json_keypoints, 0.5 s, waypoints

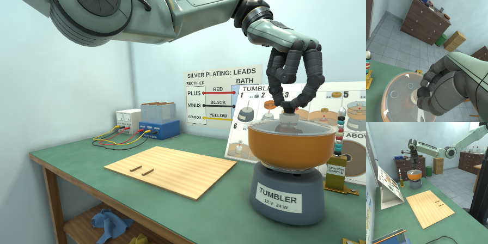R 752 -146 239, 0 0 -100, -16 -99 0, 24, tips 20 35 149, 31 77 150, 9 77 149, -13 52 67. Camera 334 -336 272, 59 79 -18, 79 -61 -4
{"arm": {"points": [751.9, -146.3, 359.2, 755.1, -124.2, 239.3, 748.3, -167.4, 239.1], "thumb": [20.5, 34.5, 148.9], "index": [31.4, 77.4, 150.1], "middle": [8.7, 77.4, 149.4], "ring": [-13.3, 52.1, 67.0]}}

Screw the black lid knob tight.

{"arm": {"points": [751.6, -147.1, 358.4, 737.7, -122.3, 238.5, 765.2, -171.6, 238.4], "thumb": [19.4, 28.0, 148.8], "index": [31.6, 84.0, 150.2], "middle": [8.4, 84.7, 149.4], "ring": [-13.3, 50.1, 71.5]}}
